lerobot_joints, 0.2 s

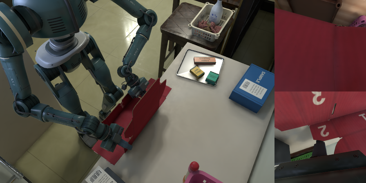R joints 16 22 -28 86 29 -45 11, 559 -153 781, 65 33 -69, -29 94 18, 0. L joints 41 30 -94 96 -7 -72 101, 457 116 738, 73 8 -68, -11 99 0, 2. Torso joints 433. Base. Camera 866 -389 1734, -41 41 -81, 75 66 -4
{"right_j1.pos": 16.5, "right_j2.pos": 22.2, "right_j3.pos": -28.3, "right_j4.pos": 86.5, "right_j5.pos": 29.4, "right_j6.pos": -45.2, "right_j7.pos": 11.0, "right_grip.pos": 0, "left_j1.pos": 41.5, "left_j2.pos": 29.8, "left_j3.pos": -94.4, "left_j4.pos": 96.2, "left_j5.pos": -7.2, "left_j6.pos": -71.7, "left_j7.pos": 101.3, "left_grip.pos": 2, "t1.pos": 433.0, "forward.pos": 0.0, "left.pos": 0.0, "turn_left.pos": 0.0}

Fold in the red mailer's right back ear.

{"right_j1.pos": 14.1, "right_j2.pos": 19.3, "right_j3.pos": -28.8, "right_j4.pos": 91.9, "right_j5.pos": 20.6, "right_j6.pos": -55.3, "right_j7.pos": 18.4, "right_grip.pos": 0, "left_j1.pos": 41.1, "left_j2.pos": 29.2, "left_j3.pos": -94.6, "left_j4.pos": 93.6, "left_j5.pos": -6.6, "left_j6.pos": -69.5, "left_j7.pos": 101.6, "left_grip.pos": 0, "t1.pos": 432.0, "forward.pos": 0.1, "left.pos": -0.1, "turn_left.pos": 0.0}
